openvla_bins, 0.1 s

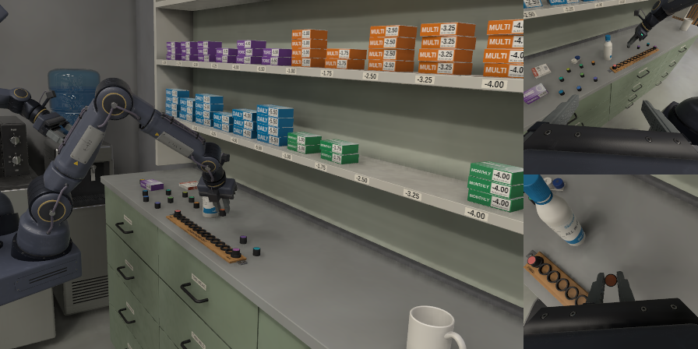R -125 108 1597, 12 70 70, 96 9 -25, 21. L -654 -120 1718, 80 59 6, -12 26 -96, 110. Camera 548, 4 -97 -23

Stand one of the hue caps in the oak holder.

113 125 137 128 115 125 22 128 128 128 128 128 128 255
